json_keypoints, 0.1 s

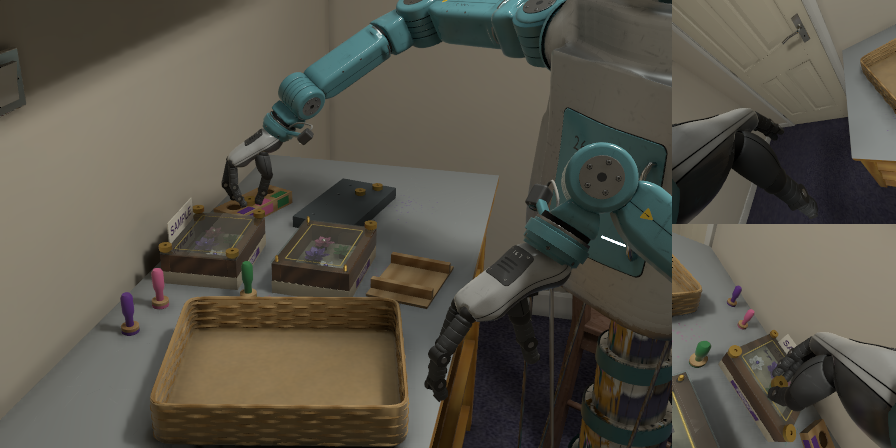R 446 -583 927, 0 0 -100, 94 -33 0, 15, tips 16 31 124, 24 59 126, 6 64 125. L 478 233 1056, 0 0 -100, -100 0 0, 96, tips 15 12 123, 21 -106 124, 4 -106 125. Base. Camera 917 810 1547, -39 -82 -42, -90 43 -1
{"right": {"points": [446.0, -583.0, 1047.2, 429.8, -577.3, 927.2, 463.2, -589.0, 927.3], "thumb": [15.6, 31.1, 124.2], "index": [23.8, 59.4, 125.8], "middle": [6.3, 63.6, 124.5]}, "left": {"points": [478.4, 232.9, 1176.1, 420.3, 232.9, 1056.2, 536.3, 232.9, 1056.1], "thumb": [15.2, 12.0, 123.1], "index": [21.2, -105.7, 124.2], "middle": [4.1, -106.2, 125.3]}, "base": [0.0, 0.0, 0.000]}

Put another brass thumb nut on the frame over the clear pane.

{"right": {"points": [442.9, -540.0, 1036.1, 433.8, -536.8, 916.1, 452.9, -543.6, 916.2], "thumb": [18.5, 52.1, 117.2], "index": [21.6, 47.7, 121.5], "middle": [6.0, 54.9, 120.9]}, "left": {"points": [478.2, 233.1, 1176.1, 420.2, 233.1, 1056.1, 536.2, 233.1, 1056.1]}, "base": [-0.2, 0.0, 0.000]}
